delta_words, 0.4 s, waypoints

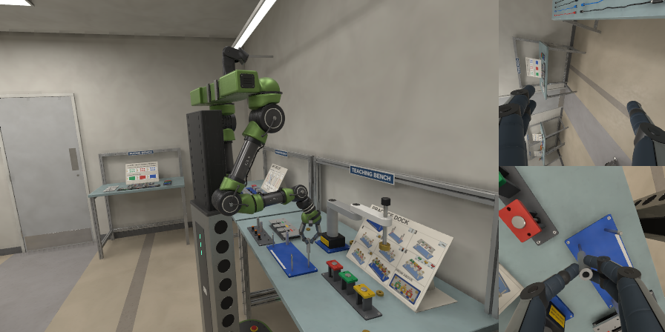R 252 552 1138, -9 100 2, -98 -9 17, 6, tips 0 -11 145, 12 11 146, -12 13 146. L -338 388 1832, -38 58 72, 27 82 -51, 126, tips 0 75 145, 12 -74 147, -12 -74 147. Base. Camera 1522, -1 16 99, 100 6 0

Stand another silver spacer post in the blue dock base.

R left 1 down 30 tipaway 0 close 6t500512494i500490496m500489495 L right 0 tipaway 0 B500500500
